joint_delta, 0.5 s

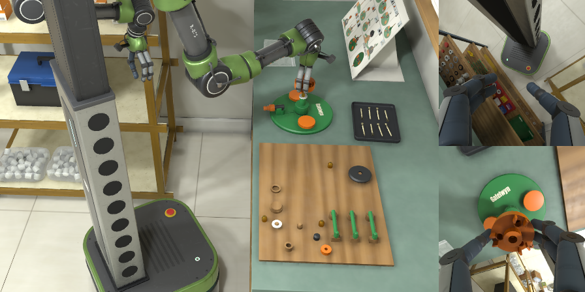R joints -5 10 87 26 -67 138, 576 -135 987, -1 0 -100, -73 -68 1, 59, tips 0 -38 145, 12 38 146, -12 39 146. L joints -6 -48 128 -15 -95 -74, 116 189 961, -9 -39 -92, -24 90 -36, 49, tips 0 34 146, 12 -32 146, -12 -33 147. Torso joints 825. Base. Camera -351 -1330 2118, 33 64 -69, 89 -46 -1

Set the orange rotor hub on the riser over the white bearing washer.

R501502437513555469485t500515498i500486498m500486498 L500500500500500500501t500500500i500500500m500499500 B500500500
